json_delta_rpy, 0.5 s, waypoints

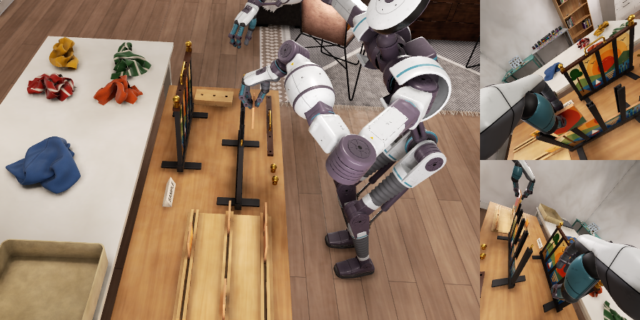R 619 -381 436, 12 11 -99, 73 67 17, 41, tips 21 27 153, 30 88 155, 6 88 154. L 630 83 442, 3 -1 -100, -99 15 -3, 3, tips 21 -46 153, 29 -68 155, 6 -69 154. Base. Camera 884 1494 1453, -11 -73 -67, -99 11 4

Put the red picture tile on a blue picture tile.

{"right": {"position": {"x": -0.1, "y": -0.1, "z": -0.2}, "rotation": {"roll": 0.1, "pitch": -0.1, "yaw": 0.0}, "thumb": {"thumb_x": -0.1, "thumb_y": 0.1, "thumb_z": 0.0}, "index": {"index_x": 0.3, "index_y": -0.4, "index_z": 0.0}, "middle": {"middle_x": 0.0, "middle_y": 0.0, "middle_z": 0.7}}, "left": {"position": {"x": 17.9, "y": -141.5, "z": 19.8}, "rotation": {"roll": -0.3, "pitch": -0.3, "yaw": 0.0}, "grip": 0.00, "thumb": {"thumb_x": 2.2, "thumb_y": -19.4, "thumb_z": -7.1}, "index": {"index_x": -0.5, "index_y": 13.9, "index_z": -5.3}, "middle": {"middle_x": -0.2, "middle_y": 5.1, "middle_z": -2.2}}, "base": {"forward": 0.0, "left": -0.1, "turn_left": 0.0}}
